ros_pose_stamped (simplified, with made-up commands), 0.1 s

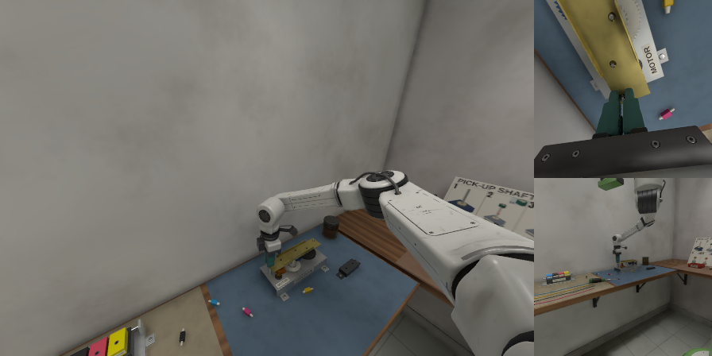R 766 -317 983, 0 0 -100, -80 59 0, 9. Base. Camera 493 117 1533, 51 -78 -37, -84 -55 0
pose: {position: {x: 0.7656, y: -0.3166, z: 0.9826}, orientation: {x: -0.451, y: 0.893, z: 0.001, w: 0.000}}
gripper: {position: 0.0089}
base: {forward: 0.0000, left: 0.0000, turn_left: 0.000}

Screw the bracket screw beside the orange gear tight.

pose: {position: {x: 0.7657, y: -0.3166, z: 0.9823}, orientation: {x: -0.268, y: 0.963, z: 0.001, w: 0.000}}
gripper: {position: 0.0000}
base: {forward: -0.0001, left: 0.0000, turn_left: 0.000}
